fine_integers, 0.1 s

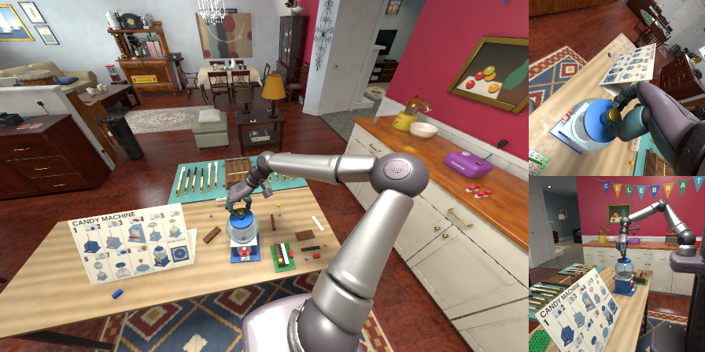R 466 143 288, 0 0 -100, -5 100 0, 29, tips 15 25 124, 23 69 126, 7 69 125, -10 41 65, -22 39 59. Base. Camera 25 135 853, 73 -15 -66, -20 -98 0
46618,14325,28850,-818,31393,21,2908,1503,2463,12428,2334,6853,12557,666,6888,12512,-1003,4068,6522,-2184,3929,5919,0,0,0

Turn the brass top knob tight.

46661,14265,28688,-7332,30554,27,952,1501,2875,12427,2334,6253,12557,665,6477,12507,-1007,4042,6516,-2094,3951,5992,6,-1,0
